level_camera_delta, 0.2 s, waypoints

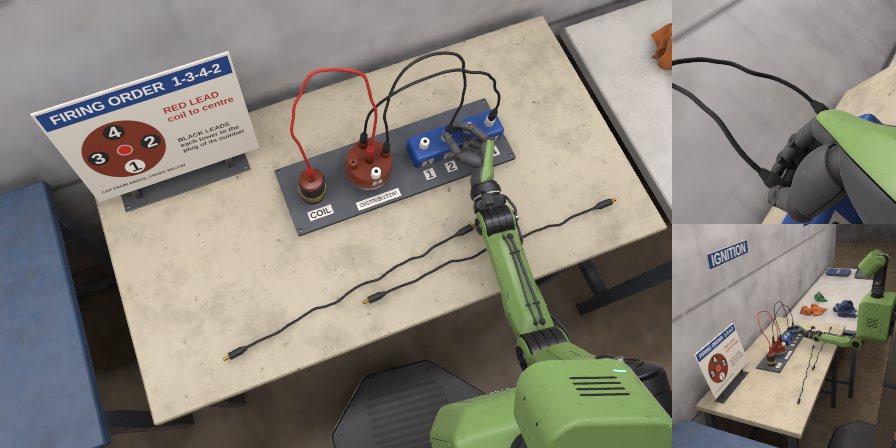R 249 1146 594, -77 4 64, 63 -10 77, 9, tips 18 36 123, 24 61 125, 7 59 125, -10 43 56. Base. Camera 1242, 0 95 32, 100 0 0

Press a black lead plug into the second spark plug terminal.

R500516499497500499491t502535481i496481492m497480489r500499501 B500500500
